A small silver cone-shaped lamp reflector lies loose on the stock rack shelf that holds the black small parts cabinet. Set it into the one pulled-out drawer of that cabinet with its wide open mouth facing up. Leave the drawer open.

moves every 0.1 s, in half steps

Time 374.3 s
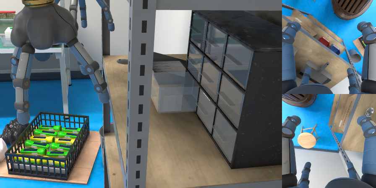C526 R459569403510599505592492462195t500390679i609500679m500609679r391500679e356516359 L449564518502599484400502498195t500610679i610500679m500390679r390500679e371510597

R498498502 L498498502
R498502502 L498502502
R498512500e502514502 L496512499e502512498
R496524499e502528500 L496524499e502528498
R496534501e504540501 L498536500e502538500
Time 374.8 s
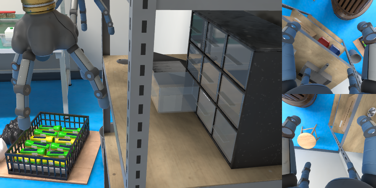C526 R459573403510599505592492462195t500390679i609500679m500609679r391500679e356519359 L449568518502599484400502498195t500610679i610500679m500390679r390500679e371513597

R498544502e502542502 L498544502e500542500
R498550500e502542502 L498550502e498542498
R498544500e502542502 L498546502e500542498
R498538500e504542503 L498540500e502540500
R498538502e504542503 L496538499e502540500
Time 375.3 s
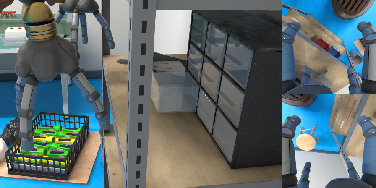C526 R459586402510599505592492462195t500390679i609500679m500609679r391500679e356530359 L450580518502599484400502498195t500610679i610500679m500390679r390500679e370524597

R498540502e504542503 L496538501e502540500
R498540502e504542503 L498540502e502540500
R498538500e502542500 L498540500e502540498
R498538500e502542500 L498538500e502540498
R498538500e502542500 L498538502e502540500
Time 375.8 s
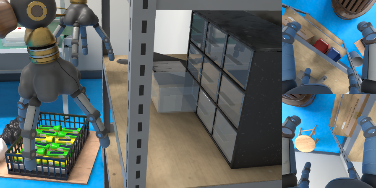C526 R459597403510599505592492462195t500390679i609500679m500609679r391500679e356541359 L449592518502599484400502498195t500610679i610500679m500390679r390500679e370536597

R496538501e504542503 L498538502e502540500
R496538501e504542503 L498538500e502540498
R498538502e504542503 L498538500e502540498
R498538500e504542501 L498538502e502540500
R498532500e504542501 L498534502e504540501
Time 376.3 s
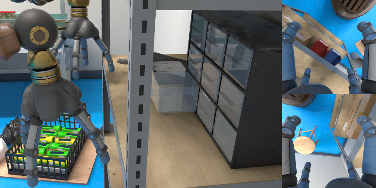C526 R459608402510599505592492462195t500390679i609500679m500609679r391500679e356552359 L449603518502599484400502498195t500610679i610500679m500390679r390500679e370547597

R498520502e506538501 L498522502e506534501
R498508502e506520501 L498508500
hold
hold
L496502501
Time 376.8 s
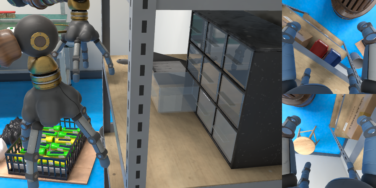C526 R459610403510599505592492462195t500390679i609500679m500609679r391500679e357557359 L449604518502599485400502498195t500610679i610500679m500390679r390500679e371551597

hold
Rt500502500i499500500m500499500r501500500
R500500502500500498500t500507500i493500500m500493500r507500500
R499498504t500512500i488500500m500488500r512500500
R501496504503500496500t500511500i489500500m500489500r511500500
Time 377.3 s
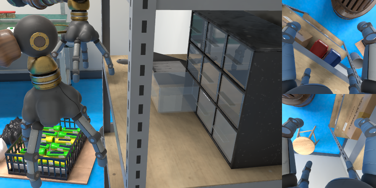C526 R459610403511599505592491462179t500401679i599500679m500599679r401500679e356557359 L449605518502599484400502498195t500610679i610500679m500390679r390500679e371551597

R505494507505498495500t500508500i489500500m500489500r511500500
R507492511505498493500t500505500i489500500m500489500r511500500
R508490513505498491500t500504500i489500500m500489500r511500500
R510490515508498489500t500506500i489500500m500489500r511500500
R512490516508498487500t500507500i489500500m500489500r511500500
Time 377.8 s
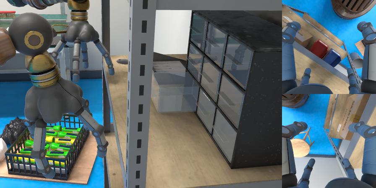C526 R462607406519598511592486463152t500411679i583500679m500583679r417500679e354557360 L449605518502599484400502498195t500610679i610500679m500390679r390500679e371551597

R514486518508498485500t500508500i489500500m500489500r511500500
R515484520510496483500t500509500i489500500m500489500r511500500
R517484522512496483500t500509500i489500500m500489500r511500500
R519484523513496482500t500509500i488500500m500488500r512500500
R519484521511498481500t500509500i488500500m500488500r512500500e484498498
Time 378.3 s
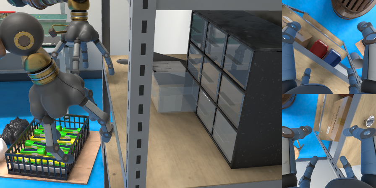C526 R468603412534592521590475464120t500425679i565500679m500565679r435500679e349557361 L449605518502599484400502498195t500610679i610500679m500390679r390500679e371551597

R517486520511498481500t500509500i488500500m500488500r512500500
R517486522511496481500t500511500i487500500m500487500r513500500
R517484520509496481500t500512500i487500500m500487500r513500500
R517486520509498481500t500512500i487500500m500487500r513500500
R517486520509498479500t500513500i487500500m500487500r513500500
